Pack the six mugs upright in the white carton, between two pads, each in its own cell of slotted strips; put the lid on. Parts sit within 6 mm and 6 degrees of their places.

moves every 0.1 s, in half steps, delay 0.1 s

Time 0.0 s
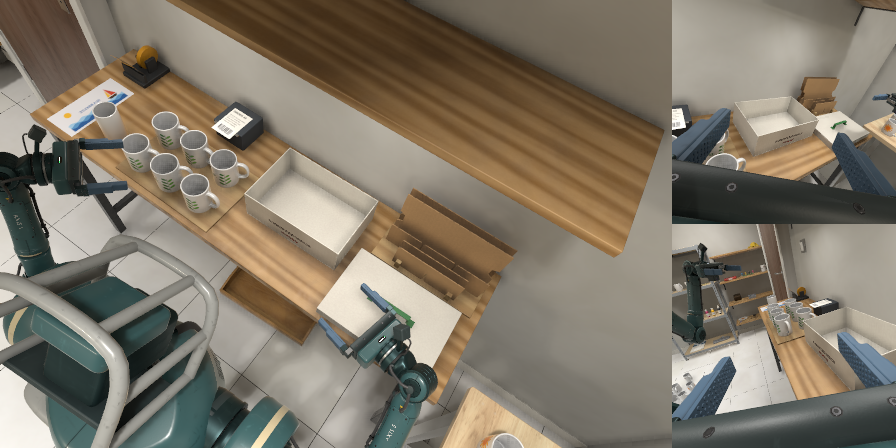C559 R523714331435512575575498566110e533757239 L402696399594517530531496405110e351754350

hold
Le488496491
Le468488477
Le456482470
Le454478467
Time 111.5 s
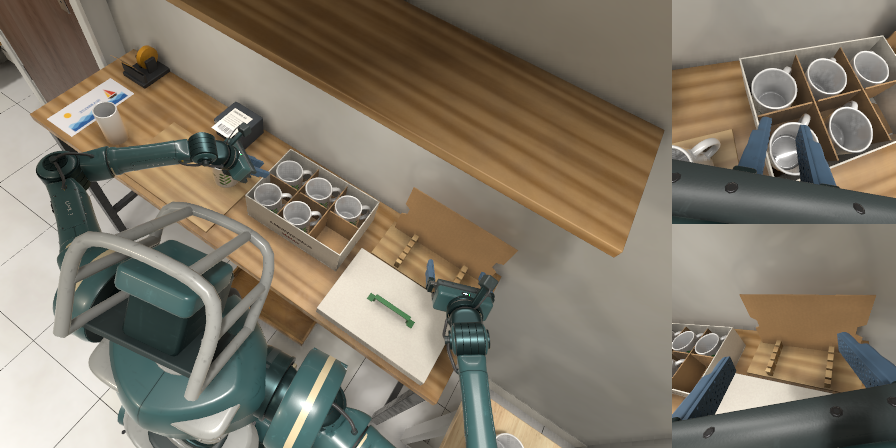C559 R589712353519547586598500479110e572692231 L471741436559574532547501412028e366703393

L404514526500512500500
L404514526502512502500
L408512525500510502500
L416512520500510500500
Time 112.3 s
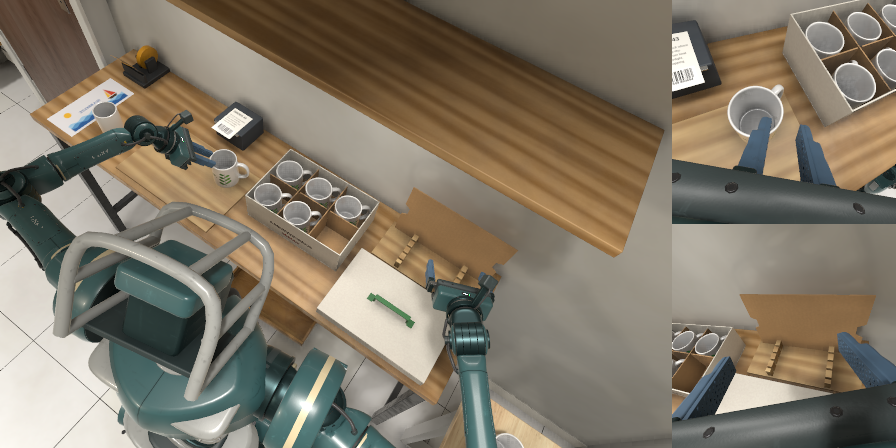C559 R589712353519547586598500479110e572692231 L434746445564574523534500406028e348701377

hold
L512518503500494500500
L523538505500488500500
L535556508500484500500
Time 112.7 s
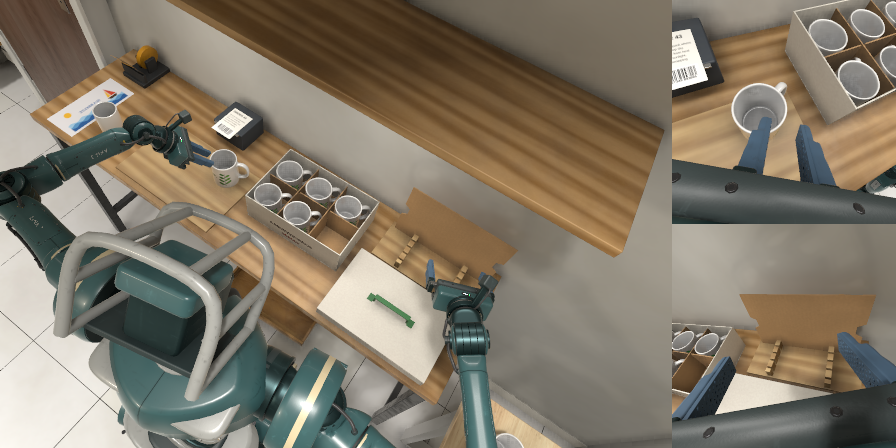C559 R589712352519547586598500479110e572692231 L436749446563574524536500407028e349702378

L541562511500482498500e527514527
L540556513500488498500
L533544516502494500500
L526534514
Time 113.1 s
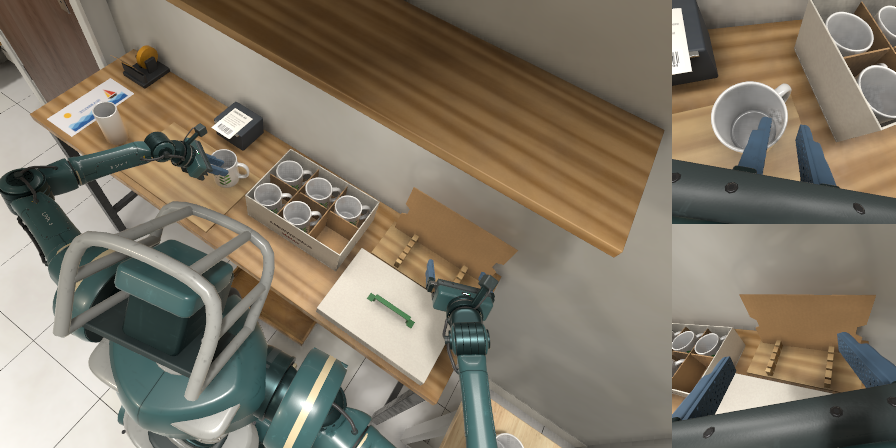C559 R589712353519547586598500479110e573692231 L443760448560574530545499411028e354705383

L520526511
L511516505
hold
hold
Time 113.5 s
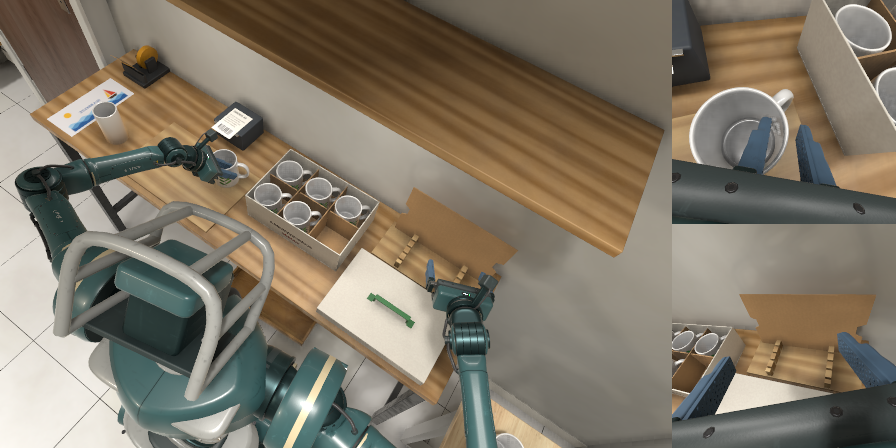C559 R589712353519547586598500479110e572692231 L448766450560574531546500411028e358708386

L500498500500500500472
hold
hold
hold
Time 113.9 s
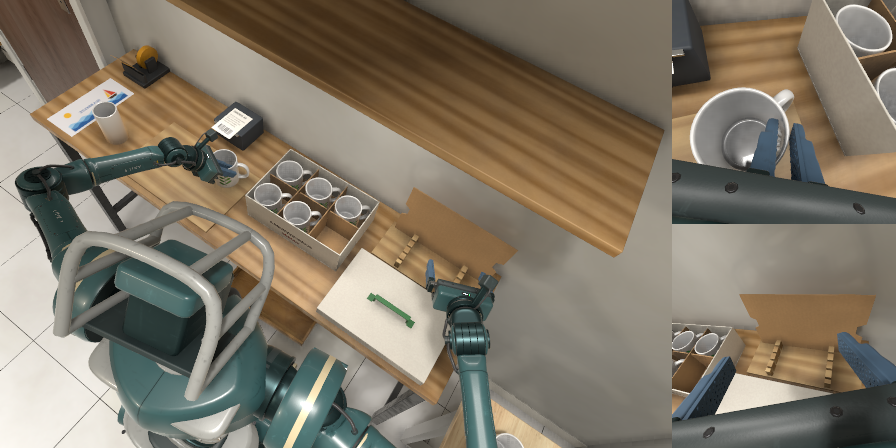C559 R589712353519547586598500479110e572692231 L448766450560574531546500411011e358708386

hold
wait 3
L500480500
L500454500
L500422502
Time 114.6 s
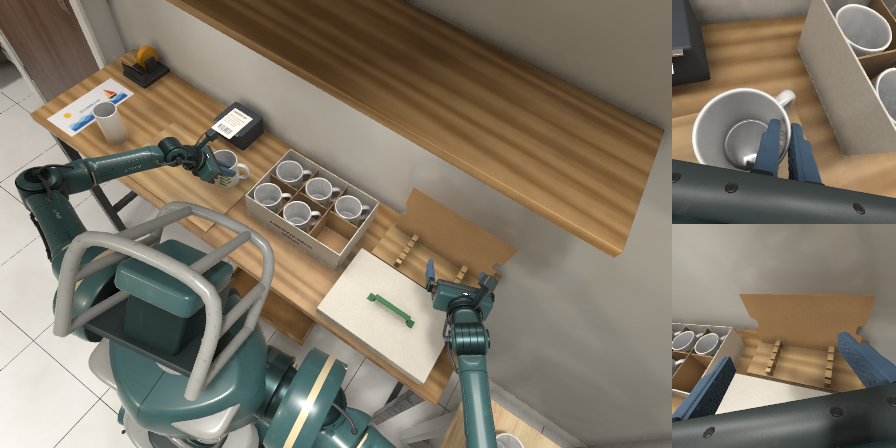C559 R589712353519547586598500479110e572692231 L448763450560574531546500411010e357707386

L500404500
L502394500
L502396500
L517404489500498498500
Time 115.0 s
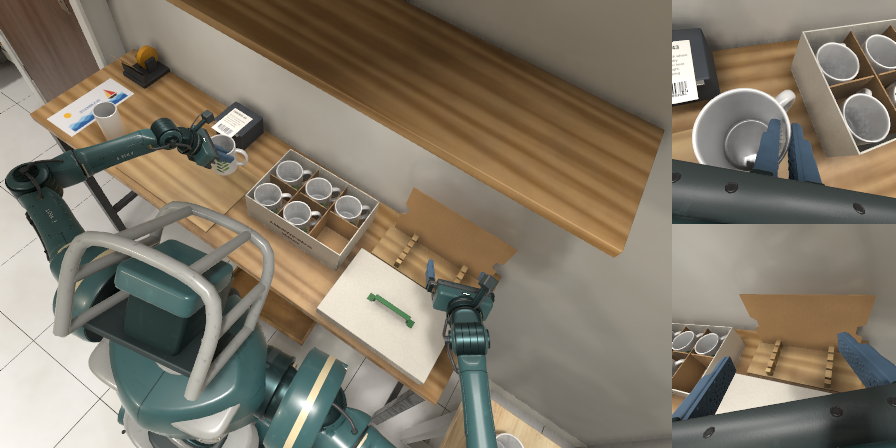C559 R589712353519547586598500479110e572692231 L448743450559574531546500411010e356702385

L536416477500496498500
L560448460502494500500e526482522
L579480448502492500500e531486525
L587498442500492500500
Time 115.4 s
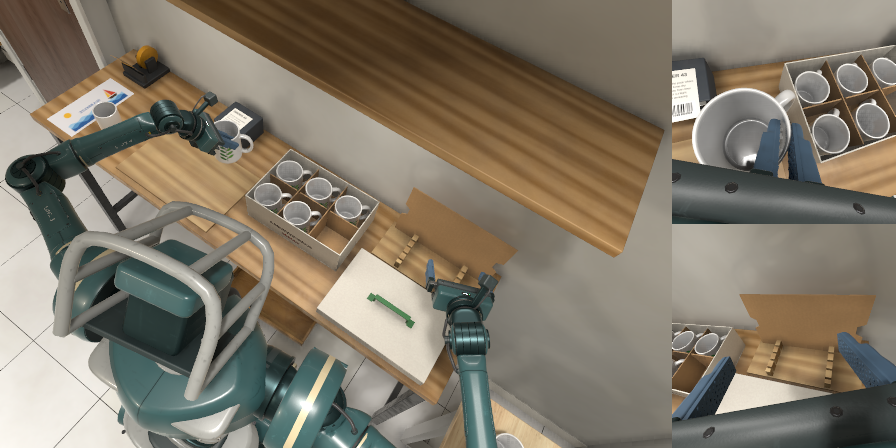C559 R589712353519547586598500479110e572692231 L457729444558574533550500413010e361698389

L587502440500492500500
L585502441500492500500
L585500441500492498500
L585500441500492500500
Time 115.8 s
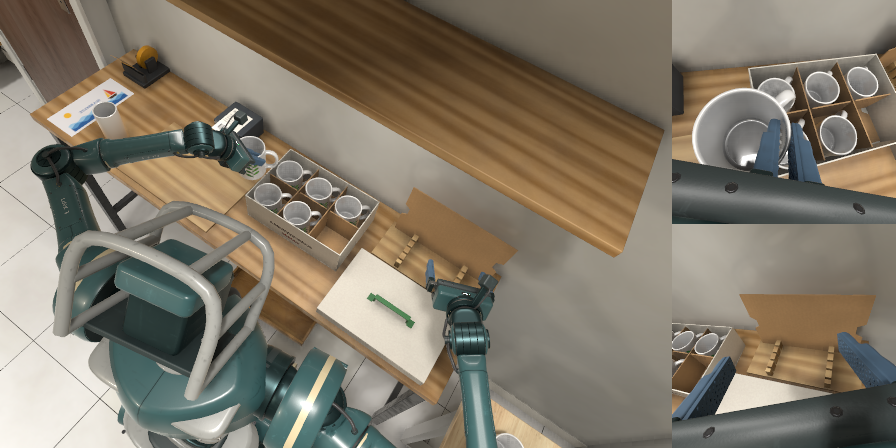C559 R589712353519547586598500479110e572692231 L474729432556575537555500416010e370699395

L587500440500492500500e587498534
L585500443500492500500e590492528
L585500441500492500500e597492524
L583500441500492500500
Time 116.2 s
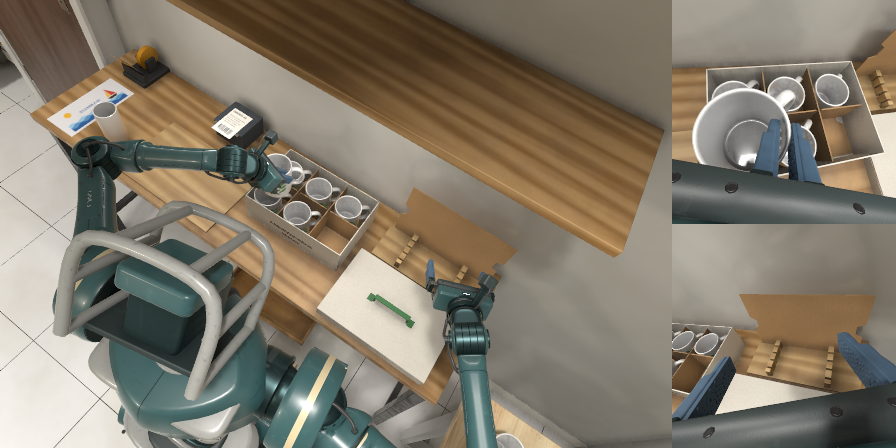C559 R589712353519547586598500479110e572692231 L495730418553575540561500420010e394698404

L585498441500492500500
L585500443500492500500
L585502443500492500500
L580500444500492500500
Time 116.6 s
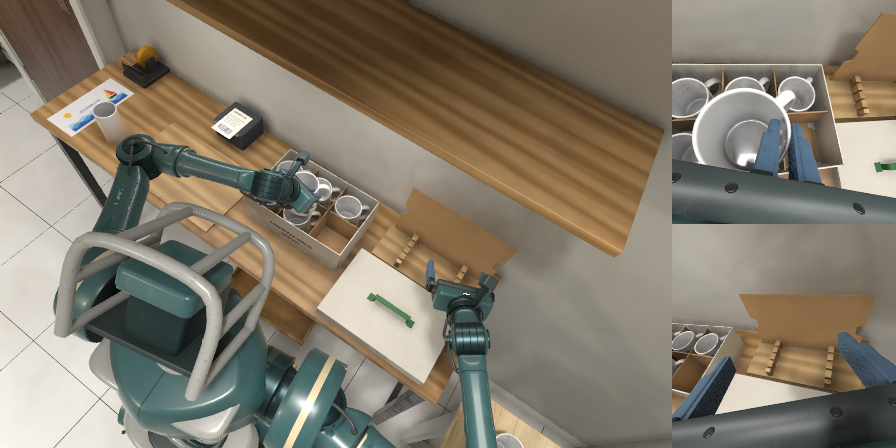C559 R589712353519547586598500478110e573693231 L511730407550575543565500424010e412698405

L571498448500492500500e593490480
L554498461500494500500e570488481
L534498475
L517500489
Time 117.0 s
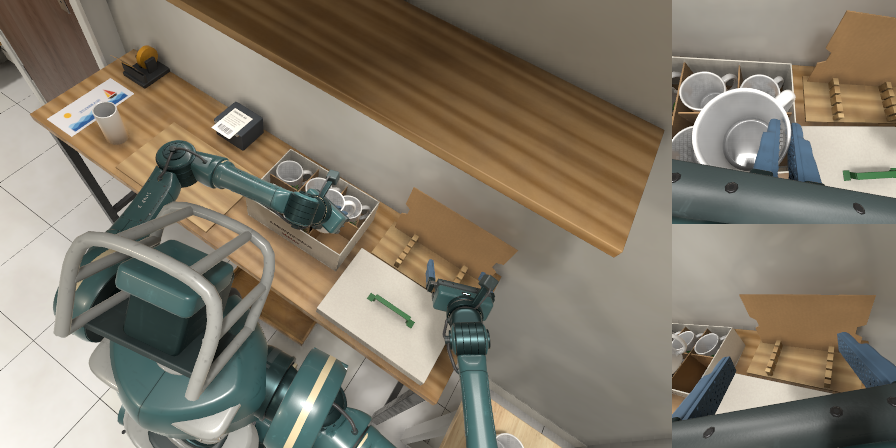C559 R589712353519547586598500479110e573692231 L528730395547575546570500428010e433696401

L505498497
L500498500502498500500
hold
hold
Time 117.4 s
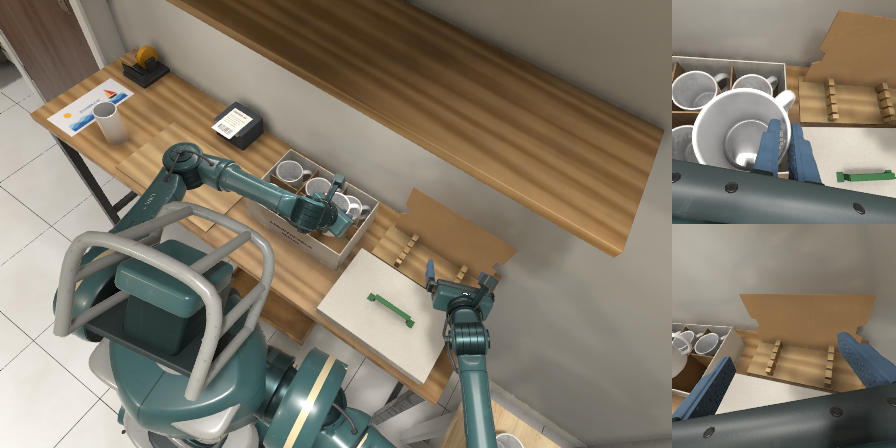C559 R589712353519547586598500479110e573692231 L529730395547575546570500429010e434696400

L504518501
L507542504502502502500
L505560503
L500566500
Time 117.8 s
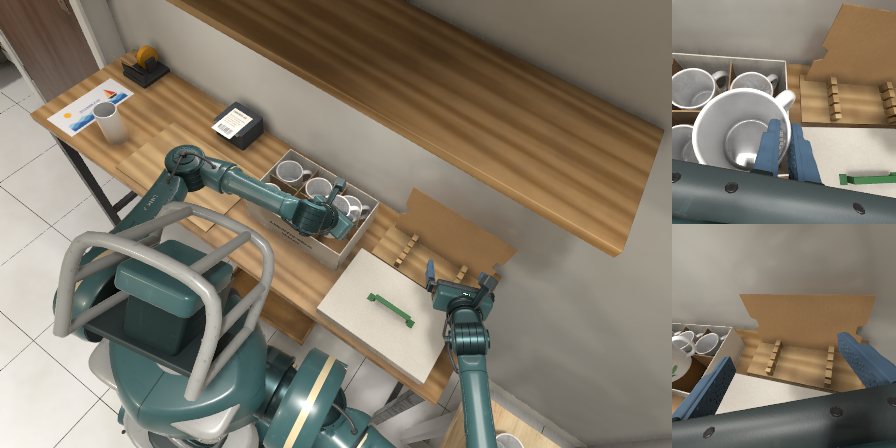C559 R589712353519547586598500479110e572692231 L530735395547575547570501429010e435699400

L495568497
L488566497
L491566496
L495568497
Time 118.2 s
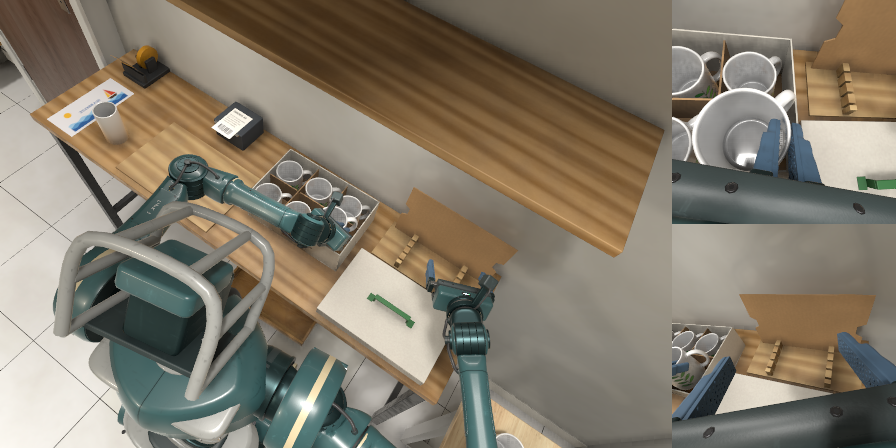C559 R589712353519547586598500479110e572692231 L529750395547575547570501428010e434707400

L498556498
L498540500e501514496
L498526500
L498520500
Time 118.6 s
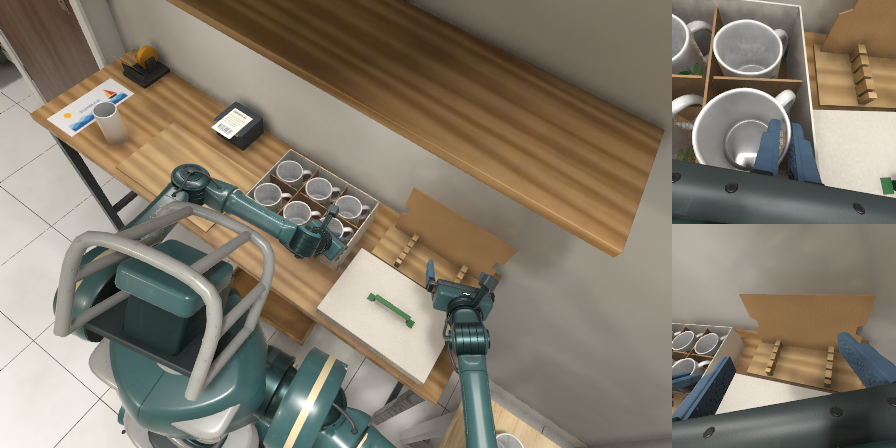C559 R589712353519547586598500479110e572692231 L529762395547575547570501428010e434713398

L500510498
hold
hold
hold
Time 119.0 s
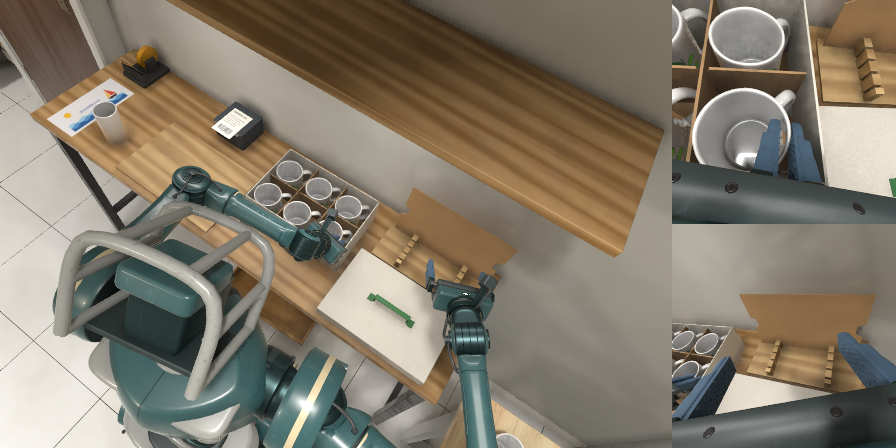C559 R589712353519547586598500479110e572692231 L529765395547575547570501428010e434714398

hold
L500498500500500500510
L500500500500500500507
hold
L498502500
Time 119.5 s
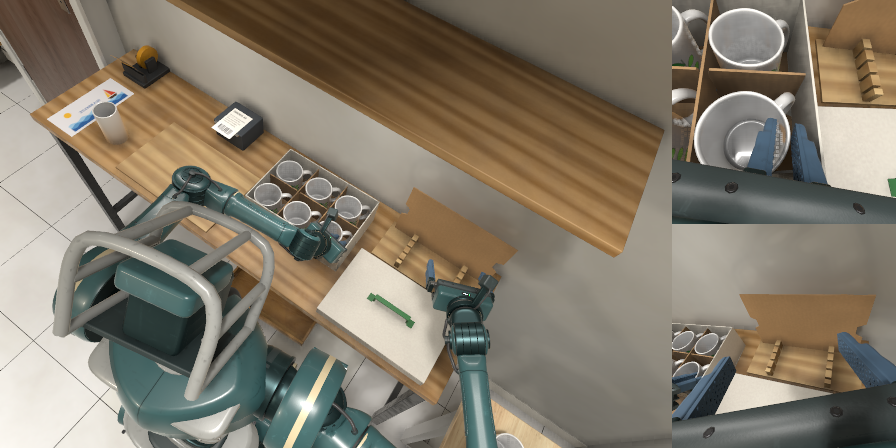C559 R589712353519547586598500479110e572692231 L529765395547575547570501428017e434714398

hold
hold
hold
L500480500
L500458502
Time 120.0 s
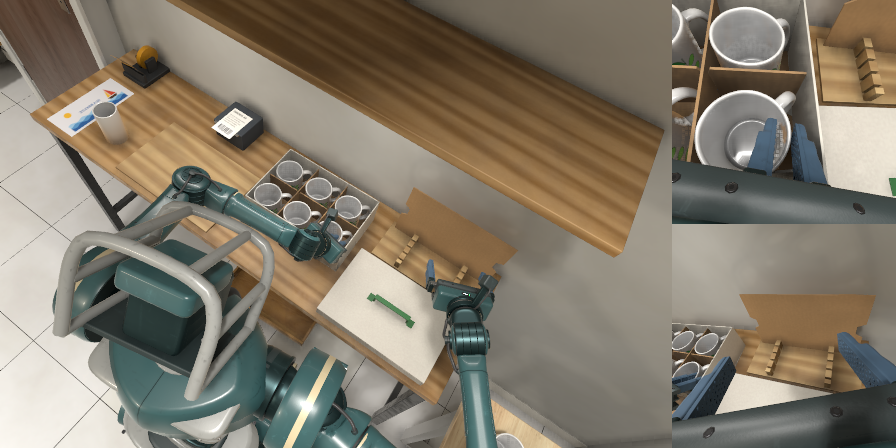C559 R589712353519547586598500479110e572692231 L529764395547575547570501428017e434714398

L497434503
L490422506500500500503
L468426515503498503500
L443438526505498503500
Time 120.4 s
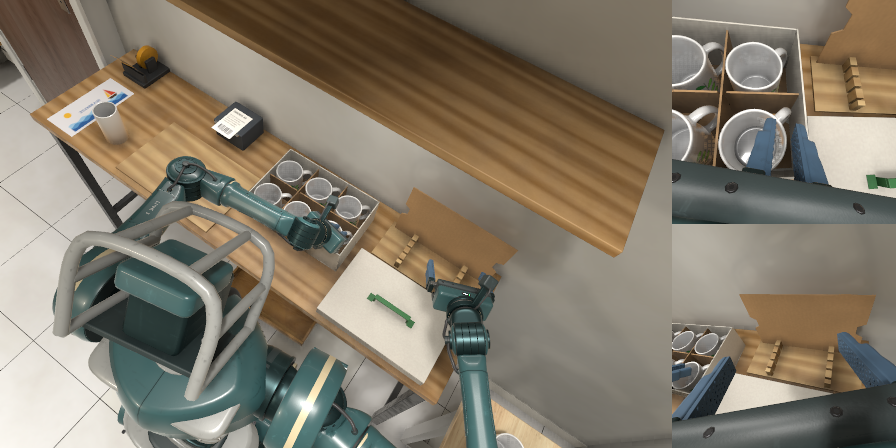C559 R589712353519547586598500479110e572692231 L527750396547575547570501428020e432708400

L427446535507498504500e432462522
L421452540507498504500e422462519
L422456538507498504500e426468512
L422456538509498504500e422472509
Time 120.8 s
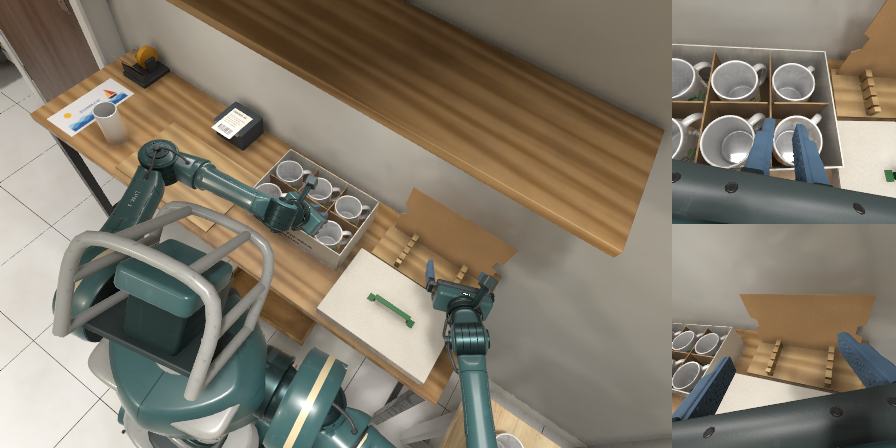C559 R589712353519547586598500479110e572692231 L511739403544573552571507430020e419700404

L426458537510498502500e426476502
L431464534507498504500e431482499
L450472524503498503500e448482496
L468482515502498500500e466488496
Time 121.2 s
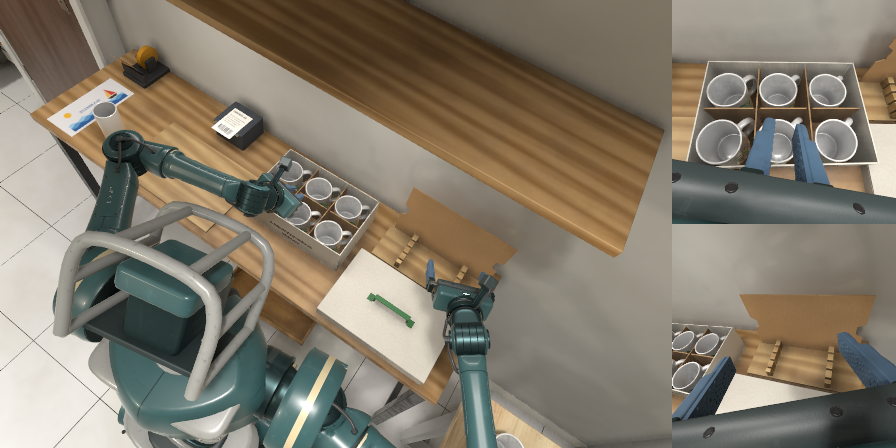C559 R589712353519547586598500479110e572692231 L495730411542571557571513431020e402695405

L486492509
hold
L500502500
hold
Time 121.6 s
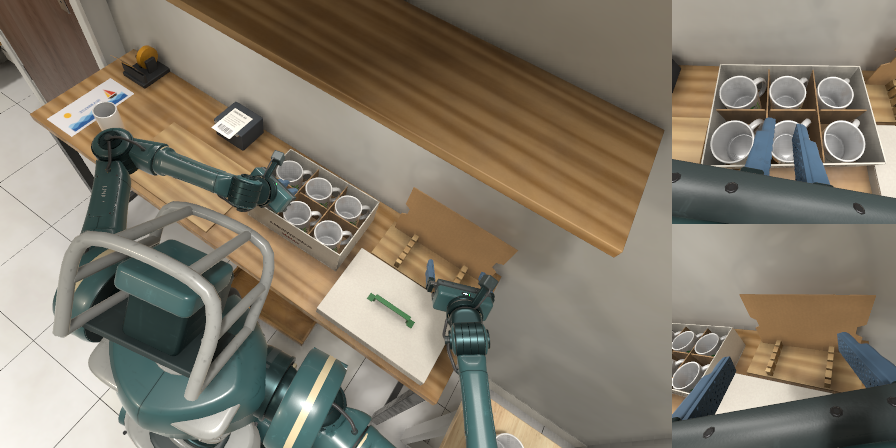C559 R589712353519547586598500479110e572692231 L492728412542571557572513432020e398693404

B500501499
B503504491
B509509476
B515514459
B519519446
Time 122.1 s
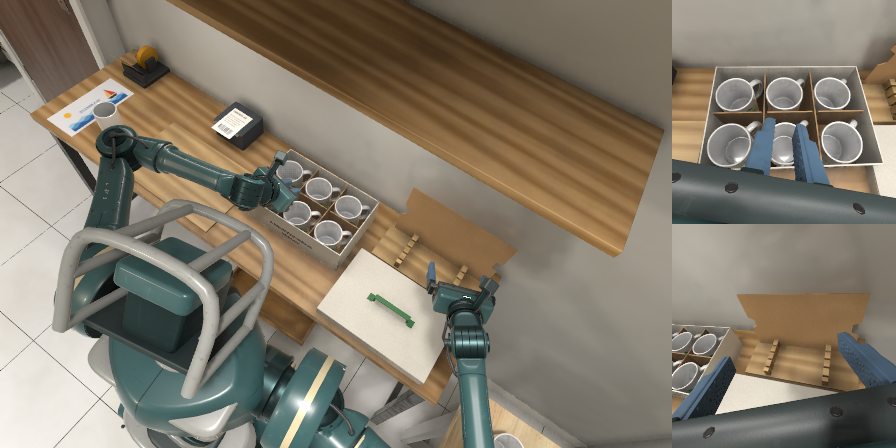C559 R590712350522547586597500475110e570692229 L496728413544571556569513429020e400693408

B522522438
B523523435
B522522437
L500500500502500500500 B520520443
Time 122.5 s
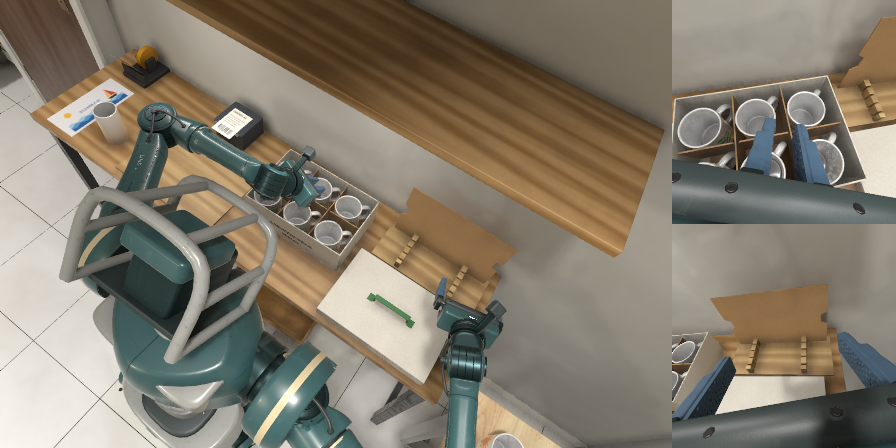C559 R595712337537547580591500458110e553692221 L513729416553571547556513418020e419693428

B516516455
B511511470
B504504487
L500498498
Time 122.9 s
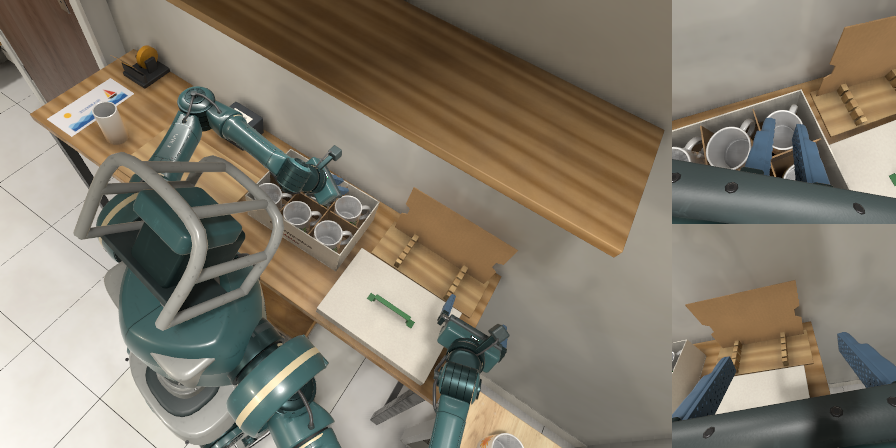C559 R597712327548547574584500446110e539692218 L527729416559571540543514411020e436693442

hold
hold
hold
hold
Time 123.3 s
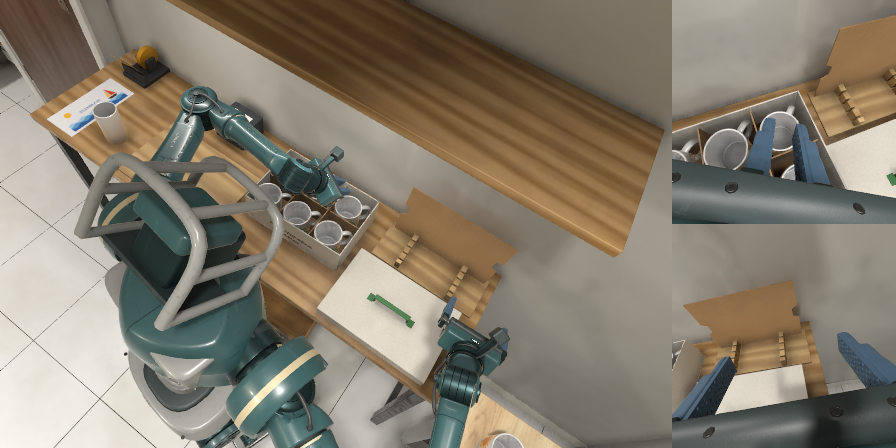C559 R597712326548547574584500446110e539692217 L528728415559570539543514411020e437693441

hold
R498500510502492498500 L511506505498508498506
R494498519503484497500 L526512512497516495500
R489498530505474497500 L537518517497522495500
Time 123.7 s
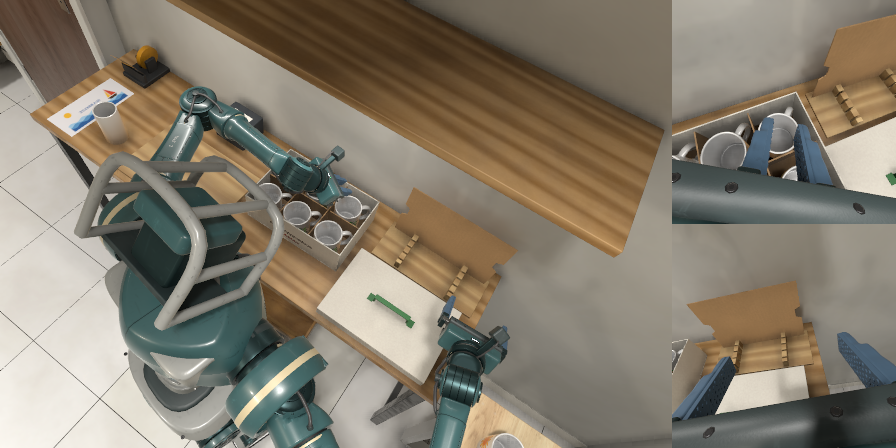C559 R596712328544545577587500451110e540692218 L531730417562570535538512408026e435695442

R487498538507468495500 L544520514495528493500
R487498540508466494500 L548524513494532490500
R485496540508464494500 L548526513494534490500
R485496540508464494500 L548528507494536490500
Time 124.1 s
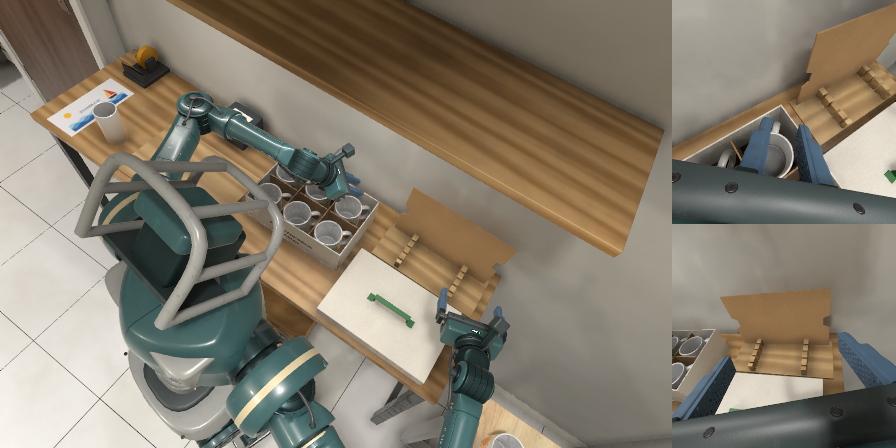C559 R594711335527540587596498471110e543693220 L540734419571568519520507402026e433698442

R485498540508464494500 L547528502494536490500
R483498539508462494500 L546530498494534490500
R483500537508462494500 L544532494494534490500
R484498535510464494500 L543534491494534490500
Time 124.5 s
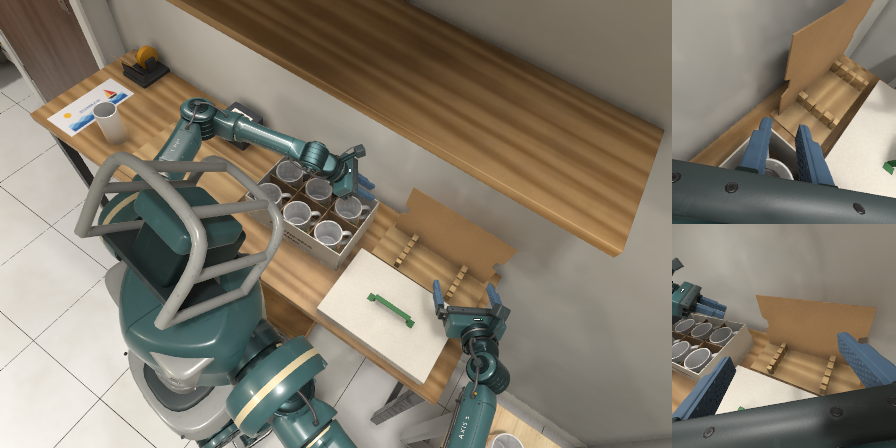C559 R590711344503535594600495498110e550696226 L550741419578563496494502400026e434703442

R484500535510464494500 L541534489494534490500
R484502535508464494500 L536532486496532491500
R484502535508462494500 L530528484497528493500
R484502535508464494500 L523522487497522493500
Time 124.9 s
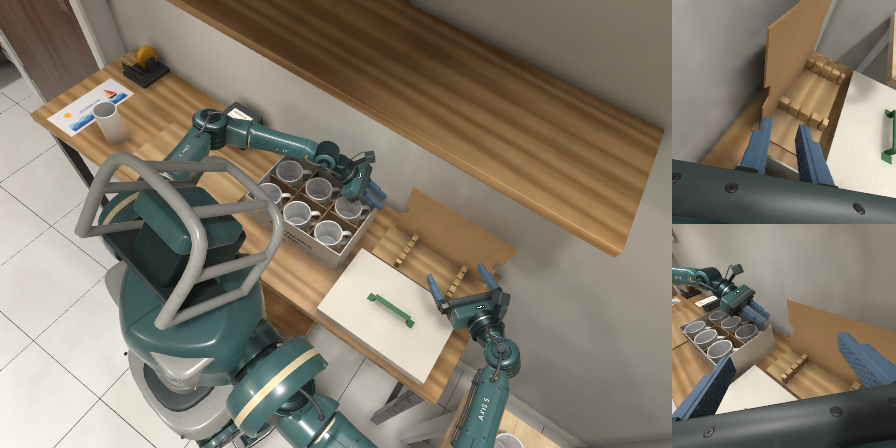C559 R587711352479529593596490525110e558698235 L559748417578557474470499405026e440709440

R484502533508464494500 L517516489497516495500
R484504533508464494500 L507510495498508498500
R485504531508464494500e531506564 L502502498
R485504531508464494500
